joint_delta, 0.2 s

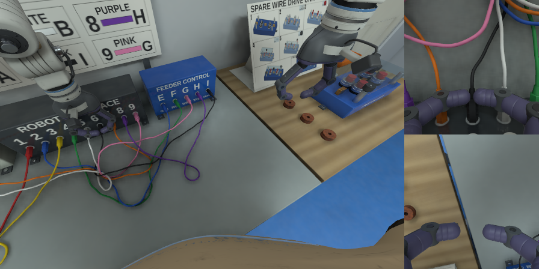R joints 152 34 -125 112 -76 44 68, 348 -282 174, 0 1 -100, 0 100 1, 23, tips 0 -20 130, 0 19 131. L joints 124 22 -124 92 -67 28 83, 439 238 42, -1 0 -100, -29 96 0, 3, tips 0 10 131, 0 -9 131. Torso joints 375. Base. Camera 104 -15 415, 59 -11 -80, -18 -98 0

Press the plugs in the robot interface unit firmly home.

R501501501502500500501500t500500500i500500500 L501504504509499493506504t500503500i500497500 B500500500
